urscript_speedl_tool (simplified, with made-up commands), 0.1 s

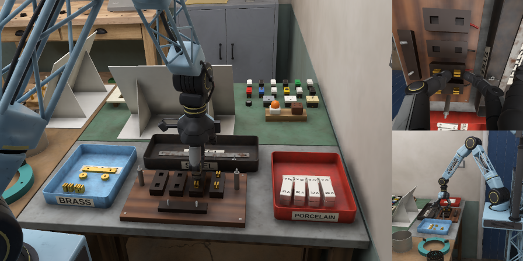R -31 636 891, 0 100 0, 14 0 99, 26, tips 0 -26 176, 30 125 157, 0 24 178, -30 125 157. Camera 686, -3 50 87, 100 6 0

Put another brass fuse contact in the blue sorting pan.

speedl(in_tool([0.004, -0.009, 0.006, 0.00, 0.00, 0.00]), a=5)
rq_move(210)
set_thumb([0.000, 0.000, 0.000])
set_index([0.000, 0.000, 0.000])
set_middle([0.000, 0.000, 0.000])
set_ring([0.000, 0.000, 0.000])
